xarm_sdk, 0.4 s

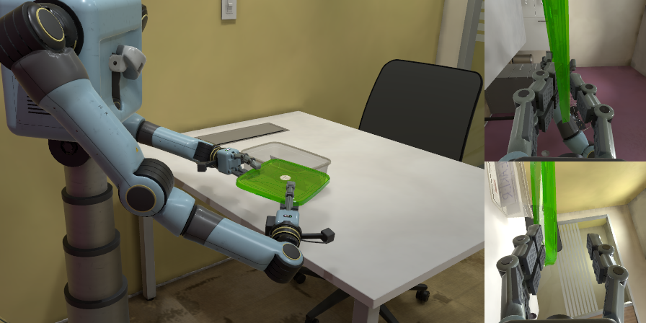R 498 46 138, 0 97 23, 2 -23 97, 49. L 399 211 132, 76 -65 8, -8 3 100, 7. Camera 529 -1101 647, -12 93 -35, 99 14 2
right.set_servo_cartesian([498.2, 45.8, 137.5, 76.5, -0.9, -179.8])
right.set_gripper_position(398)
left.set_servo_cartesian([398.7, 210.8, 132.4, 85.6, -1.8, 49.7])
left.set_gripper_position(56)

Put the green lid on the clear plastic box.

right.set_servo_cartesian([498.6, 39.1, 134.7, 85.7, 0.6, -179.8])
right.set_gripper_position(556)
left.set_servo_cartesian([399.0, 211.9, 136.0, 75.2, -7.1, 50.9])
left.set_gripper_position(0)
